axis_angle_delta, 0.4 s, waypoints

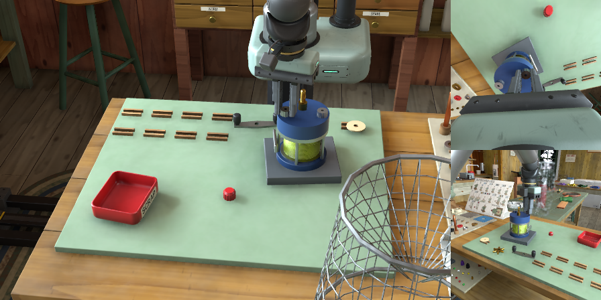R 609 25 161, 0 0 -100, -23 -97 0, 18. Base. Camera 1685 81 855, -79 -13 -59, -14 99 -3

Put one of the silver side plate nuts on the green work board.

position: 0.4 -1.0 3.0; rotation: -0.03 0.07 -1.00 0.2; gripper: 0.0
